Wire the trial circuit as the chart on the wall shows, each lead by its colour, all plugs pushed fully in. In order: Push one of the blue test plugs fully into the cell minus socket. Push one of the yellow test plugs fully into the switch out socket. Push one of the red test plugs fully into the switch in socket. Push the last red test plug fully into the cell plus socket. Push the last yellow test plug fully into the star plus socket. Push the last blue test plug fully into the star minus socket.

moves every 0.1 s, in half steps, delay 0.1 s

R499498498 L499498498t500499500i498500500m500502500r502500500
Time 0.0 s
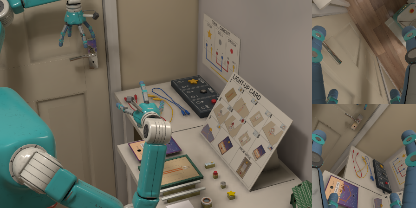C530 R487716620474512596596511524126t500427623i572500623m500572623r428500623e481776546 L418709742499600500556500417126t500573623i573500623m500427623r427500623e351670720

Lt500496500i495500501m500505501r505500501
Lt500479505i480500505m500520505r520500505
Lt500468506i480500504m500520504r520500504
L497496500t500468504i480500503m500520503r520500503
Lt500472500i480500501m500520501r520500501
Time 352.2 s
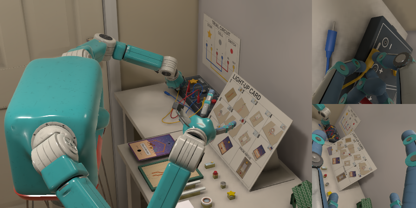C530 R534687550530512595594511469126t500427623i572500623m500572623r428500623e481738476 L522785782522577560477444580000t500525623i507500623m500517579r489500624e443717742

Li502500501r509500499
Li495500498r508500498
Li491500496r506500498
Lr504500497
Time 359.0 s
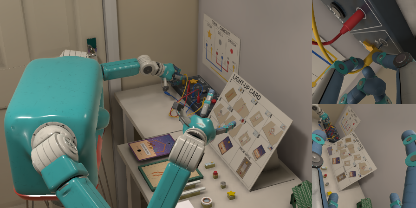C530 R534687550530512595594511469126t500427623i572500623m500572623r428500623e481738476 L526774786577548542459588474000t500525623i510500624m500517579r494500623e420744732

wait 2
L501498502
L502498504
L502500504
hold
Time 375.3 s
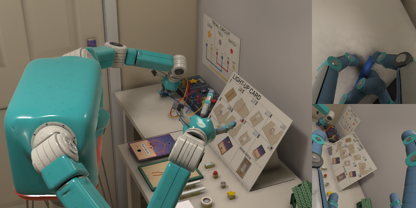C530 R534687550530512595594511469126t500427623i572500623m500572623r428500623e481738476 L508792779473586544455448573000t500525623i517500624m500517579r484500623e457725736

Li499500499
L500500500500500500500
Li498500498
Li499500500
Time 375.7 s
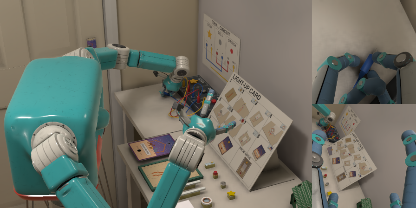C530 R534687550530512595594511469126t500427623i572500623m500572623r428500623e481738476 L509792779472585545454447571000t500525623i516500623m500517579r484500623e458725736

L497498499i501500501r499500500
Lr498500500
Lr498500500
hold
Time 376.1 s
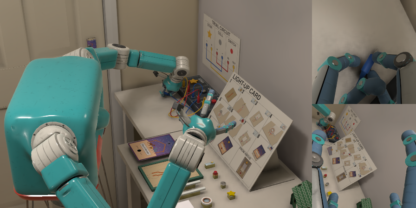C530 R534687550530512595594511469126t500427623i572500623m500572623r428500623e481738476 L509792779472585545454447571000t500525623i516500623m500517579r483500623e458725736

Li501500500
Li502500501r500500501
Lr501500501
Li497500501r506500501
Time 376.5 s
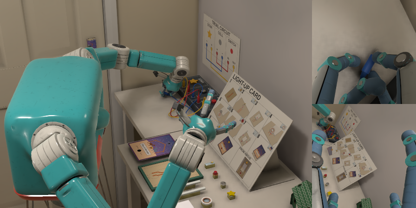C530 R534687550530512595594511469126t500427623i572500623m500572623r428500623e481738476 L509792779472585544454447571000t500525623i516500623m500517579r483500623e458725736

Li492500500r508500500
Lr508500500
Li492500500r508500500
Li492500499r508500499
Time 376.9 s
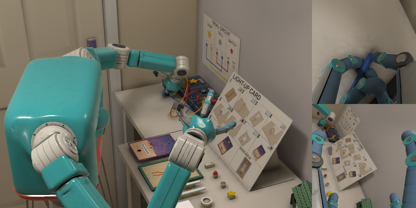C530 R534687550530512595594511469126t500427623i572500623m500572623r428500623e481738476 L509792779472585545454447571000t500525623i511500624m500517579r489500624e458725736

Li492500499r509500498
Li489500497r513500495
Lr514500494
hold
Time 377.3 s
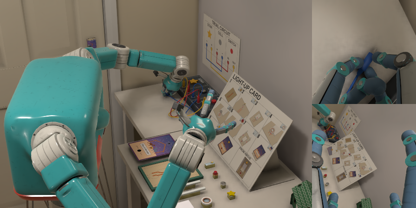C530 R534687550530512595594511469126t500427623i572500623m500572623r428500623e481738476 L509791779472585545454447571000t500525623i510500626m500517579r490500626e458725736

hold
L496500500
L491496500i489500495
L487488498r513500494
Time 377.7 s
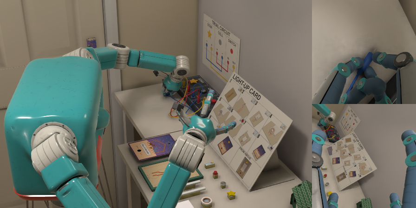C530 R534687550530512595594511469126t500427623i572500623m500572623r428500623e481738476 L509791779472585545454447571000t500525623i510500627m500517579r491500626e457725736

L485480494
L488478495
L492484498
L496490500
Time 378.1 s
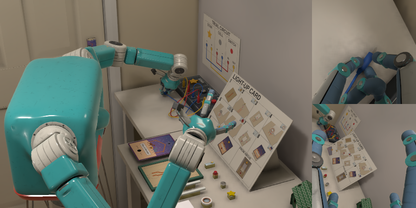C530 R534687550530512595594511469126t500427623i572500623m500572623r428500623e481738476 L506788778472585545454447571000t500525623i510500627m500517579r491500626e454722738

hold
hold
hold
L491498500
L481498503500502500500
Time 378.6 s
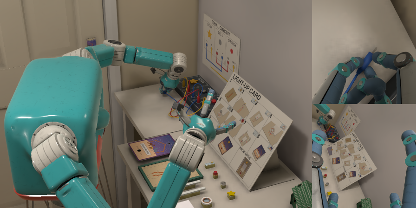C530 R534687550530512595594511469126t500427623i572500623m500572623r428500623e481738476 L506788778472585544454447571000t500525623i510500627m500517579r491500626e453722739

L465498507502506499500
L453498510501508497500
L440498512501510497500
L437496514503510496500
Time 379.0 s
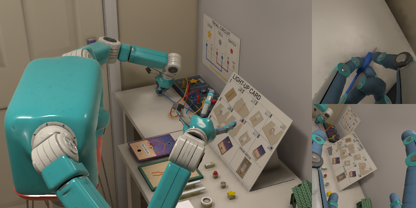C530 R534687550530512595594511469126t500427623i572500623m500572623r428500623e481738476 L498788780475585546456447573000t500525623i510500627m500517579r491500626e443717742

L448494517503512496500
L465492524502516495500
L490490533502522495500
L511488537503526494500
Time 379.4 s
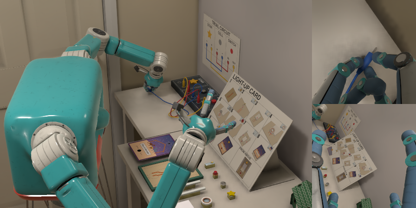C530 R534687550530512595594511469126t500427623i572500623m500572623r428500623e481738476 L489787784483585550463447576000t500525623i510500627m500517579r491500626e434709745

L532484537505528493500
L546482534505528493500
L556480529504530491500
L560480522504530491500
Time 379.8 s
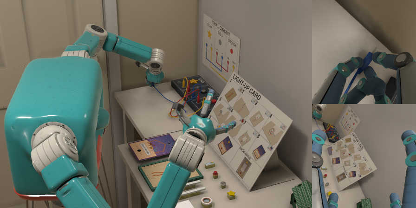C530 R534687550530512595594511469126t500427623i572500623m500572623r428500623e481738476 L497784792498583555477446581000t500525623i510500627m500517579r491500626e435709745

L558480519505528493500
L556484515505526493500
L551490511503520494500
L542494507503514496500
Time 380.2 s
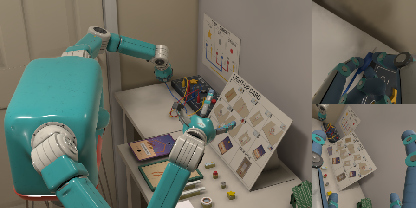C530 R534687550530512595594511469126t500427623i572500623m500572623r428500623e481738476 L510780795513581557490444582000t500525623i510500627m500517579r491500626e439712744

L530496504501508497500
L517498502501504497500
L507498501
hold
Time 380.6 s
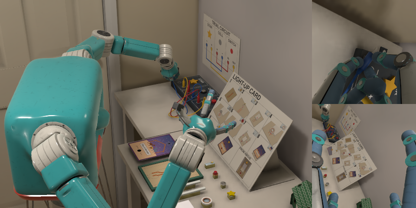C530 R534687550530512595594511469126t500427623i572500623m500572623r428500623e481738476 L516780796518581556494444582000t500525623i510500627m500517579r491500626e442714743

hold
L503500501497498499500
L504504500496494500500
L507510501494492501500
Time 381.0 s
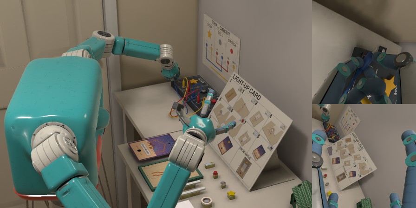C530 R534687550530512595594511469126t500427623i572500623m500572623r428500623e481738476 L517781796517581555492445583000t500525623i510500627m500517579r491500626e443715743

L505510502496494500500
L502508499497496499500
L500504500
L498502501
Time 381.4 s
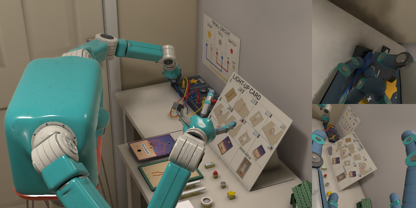C530 R534687550530512595594511469126t500427623i572500623m500572623r428500623e481738476 L518783796515583554489447584000t500525623i510500627m500517579r491500626e446717742

hold
hold
Li508500500r492500500
hold
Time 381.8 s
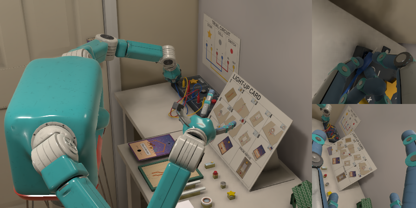C530 R534687550530512595594511469126t500427623i572500623m500572623r428500623e481738476 L518783797515583554489447584000t500525623i511500627m500517579r490500626e445717742

Li508500500r492500500
Li504500499r494500499
Li500500498r498500498
Li499500497r500500498
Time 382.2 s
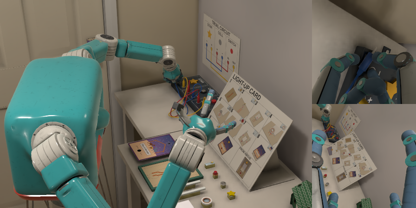C530 R534687550530512595594511469126t500427623i572500623m500572623r428500623e481738476 L517783797515583554489447584000t500525623i517500626m500517579r483500625e445717742

Li499500498
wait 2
L498500496503496494500
L498502492508492489500
L495502491508492486500
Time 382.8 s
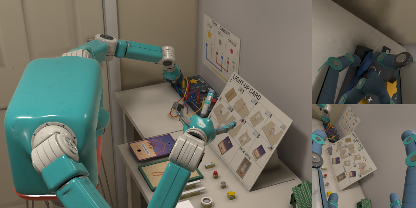C530 R534687550530512595594511469126t500427623i572500623m500572623r428500623e481738476 L517784796517581557485445582000t500525623i516500624m500517579r484500624e444718742

L493502492508492485500
L493502495504494486500
L494500497501498490500
hold
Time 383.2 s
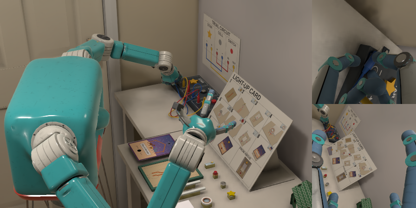C530 R534687550530512595594511469126t500427623i572500623m500572623r428500623e481738476 L516785795522577560477444580000t500525623i516500624m500517579r484500624e440718743

hold
L498500501499500498500
hold
hold
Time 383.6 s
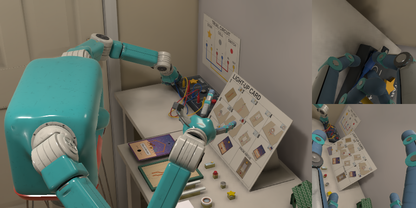C530 R534687550530512595594511469126t500427623i572500623m500572623r428500623e481738476 L516785795523577560476445580000t500525623i516500624m500517579r484500624e440717743

hold
hold
Li495500499r505500499
hold
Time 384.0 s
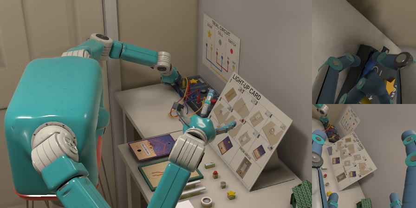C530 R534687550530512595594511469126t500427623i572500623m500572623r428500623e481738476 L516785795523577560476445580000t500525623i516500623m500517579r484500624e440717743

Li496500500
Lr502500500
hold
hold
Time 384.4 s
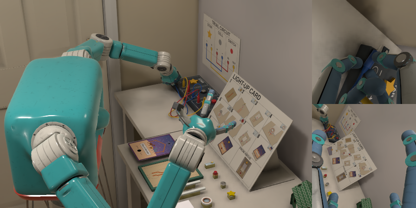C530 R534687550530512595594511469126t500427623i572500623m500572623r428500623e481738476 L516785795523577560476445580000t500525623i512500623m500517579r488500623e440717743

hold
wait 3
L498496501
hold
hold
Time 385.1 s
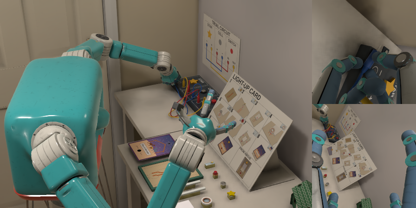C530 R534687550530512595594511469126t500427623i572500623m500572623r428500623e481738476 L516785795523577560476445580000t500525623i512500623m500517579r488500623e440717743

hold
Li497500500r504500500
hold
Lr503500500
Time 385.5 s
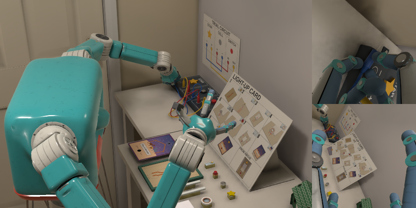C530 R534687550530512595594511469126t500427623i572500623m500572623r428500623e481738476 L516785795523577560476445580000t500525623i510500624m500517579r490500624e440717743

Lr502500499
Li497500499r503500499
Li496500498r504500498
Li494500497r505500498
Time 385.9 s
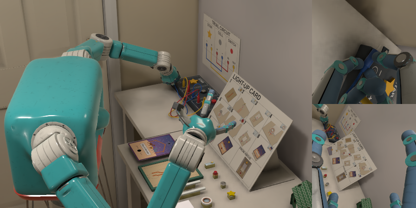C530 R534687550530512595594511469126t500427623i572500623m500572623r428500623e481738476 L516785795523577560476445580000t500525623i509500624m500517579r491500624e440717743

Li494500497r506500497
Li493500497
Lr507500497
hold
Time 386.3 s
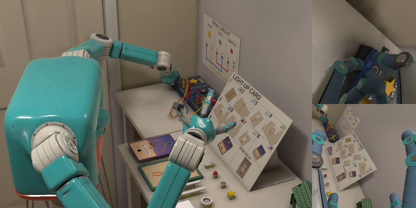C530 R534687550530512595594511469126t500427623i572500623m500572623r428500623e481738476 L516785795523577560476445580000t500525623i509500623m500517579r491500623e440717743

hold
L500490500
L503482501
L504476503
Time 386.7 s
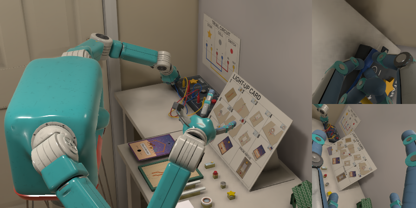C530 R534687550530512595594511469126t500427623i572500623m500572623r428500623e481738476 L517783795523577560476445580000t500525623i509500624m500517579r492500624e440717743

L504478503
L501486502
hold
hold
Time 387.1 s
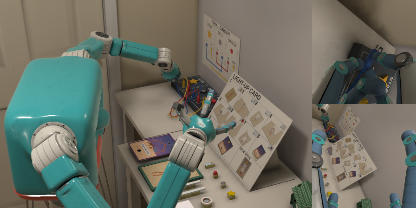C530 R534687550530512595594511469126t500427623i572500623m500572623r428500623e481738476 L517781795523577560476445580000t500525623i509500624m500517579r492500624e440715743

Li497500499r502500499
Li496500499r504500499
Li493500498r506500498
Li491500497r508500497
Li490500495r509500496
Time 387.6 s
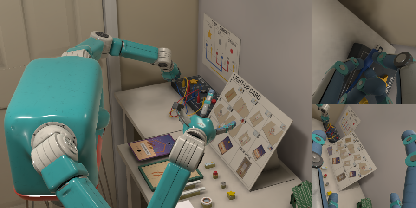C530 R534687550530512595594511469126t500427623i572500623m500572623r428500623e481738476 L517781795523577560476445580000t500525623i509500625m500517579r491500624e440715743

Li489500493r511500494
hold
hold
hold
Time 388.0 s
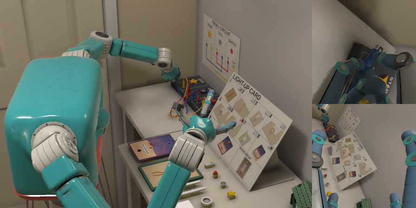C530 R534687550530512595594511469126t500427623i572500623m500572623r428500623e481738476 L517781795523577560476445580000t500525623i508500624m500517579r492500624e440715743

L500496500499498498500
L498494501496494493500
L498490501492490489500
L498488501487486484500
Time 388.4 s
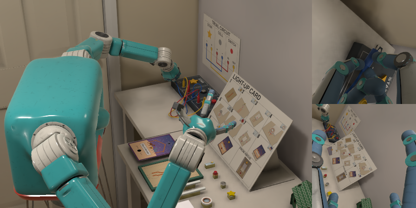C530 R534687550530512595594511469126t500427623i572500623m500572623r428500623e481738476 L517780795524578558471449581000t500525623i508500624m500517579r492500624e439715743

L499488503484482479500
L499486503482480476500
L497486504482478476500
L499484503482478476500
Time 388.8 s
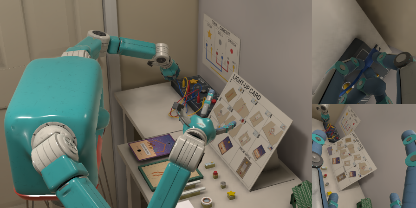C530 R534687550530512595594511469126t500427623i572500623m500572623r428500623e481738476 L517778795529580552452466580000t500525623i508500624m500517579r492500624e437714744

L499486503482478476500
L499486503479478475500
L498488501479478475500
L498488501481478474500
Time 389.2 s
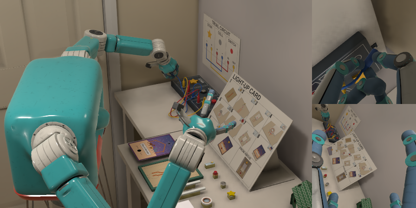C530 R534687550530512595594511469126t500427623i572500623m500572623r428500623e481738476 L518775796536581546434488575000t500525623i508500624m500517579r492500624e434713744

L501490502482478476500
L501492502482478476500
L501494502482480476500
L503494501481480474500
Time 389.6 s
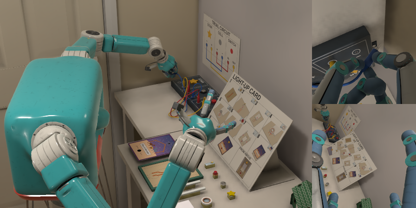C530 R534687550530512595594511469126t500427623i572500623m500572623r428500623e481738476 L518774796545579541423510563000t500525623i508500624m500517579r492500624e431714744

L501494502479478475500
L501494502479478475500
L503492501481478474500e486506499
L501494502482478476500
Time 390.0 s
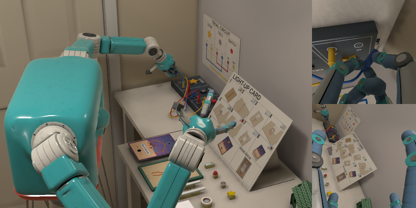C530 R534687550530512595594511469126t500427623i572500623m500572623r428500623e481738476 L519773796553576538419534547000t500525623i508500624m500517579r492500624e428716744

L503492501482478476500
L501494502482478476500
L503492501481478474500
L503494501479480475500
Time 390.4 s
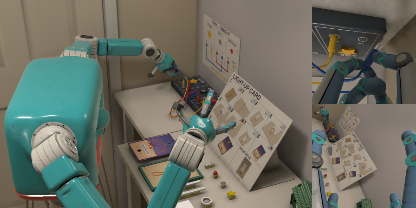C530 R534687550530512595594511469126t500427623i572500623m500572623r428500623e481738476 L520772797561570537421554528000t500525623i508500624m500517579r492500624e425719743

L503494501480480476500
L501494502482478476500
L503494501482478476500
L503494501481478474500
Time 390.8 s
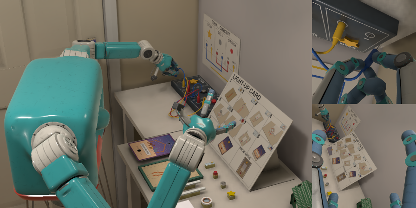C530 R534687550530512595594511469126t500427623i572500623m500572623r428500623e481738476 L520771797567564537429570507000t500525623i508500624m500517579r492500624e423724742

L505496502481478474500
L505500502482478476500
L507502501484480479500
L507504501486484483500
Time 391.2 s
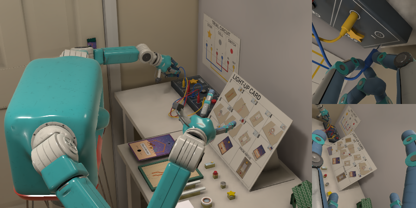C530 R534687550530512595594511469126t500427623i572500623m500572623r428500623e481738476 L522771797572556540443581487000t500525623i508500624m500517579r492500624e422730740

L507502501490490485500
L503502501493492490500
L500500500
hold
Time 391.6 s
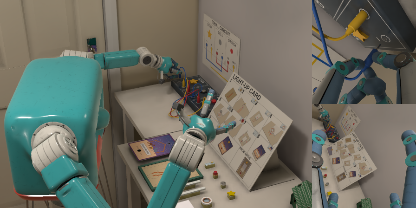C530 R534687550530512595594511469126t500427623i572500623m500572623r428500623e481738476 L523772797574553542451584479000t500525623i508500624m500517579r492500624e422734738

hold
L498500501498500501500
L498504501496500502500
L498508501496500502500
L498508501496500502500
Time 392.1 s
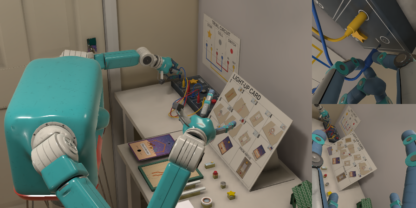C530 R534687550530512595594511469126t500427623i572500623m500572623r428500623e481738476 L523773797573555541450584477000t500525623i508500624m500517579r492500624e423734738

hold
hold
hold
L496498502
hold
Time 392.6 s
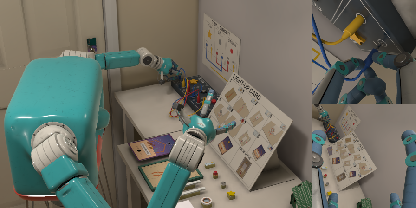C530 R534687550530512595594511469126t500427623i572500623m500572623r428500623e481738476 L523774798573556540449583476000t500525623i508500624m500517579r492500624e423734738

L496500502
L497500499
L499504498
L500506500
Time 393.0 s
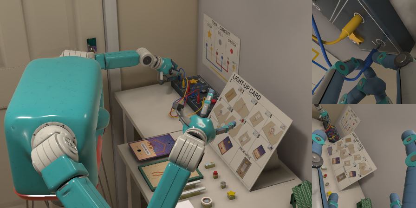C530 R534687550530512595594511469126t500427623i572500623m500572623r428500623e481738476 L522775798573556540449583476000t500525623i508500624m500517579r492500624e423734738

L500504500
hold
Li498500499r502500499
Li497500499r503500498
